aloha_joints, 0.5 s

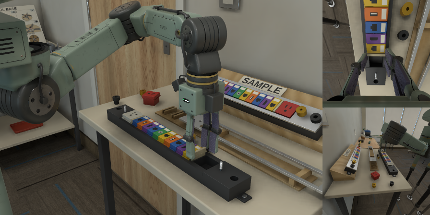R joints -20 107 77 122 -111 -92 -14, 502 -273 61, 0 0 -100, 100 0 0, 44. Torso joints 613. Base. Camera 51 -738 438, 55 73 -40, 80 -61 -2
[-0.348, 1.865, 1.342, 2.129, -1.941, -1.598, -0.251, 0.36, 0.613, 0.000, 0.000, 0.000]

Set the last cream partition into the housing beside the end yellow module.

[-0.347, 1.862, 1.346, 2.131, -1.937, -1.596, -0.252, 0.45, 0.613, 0.000, 0.000, 0.000]
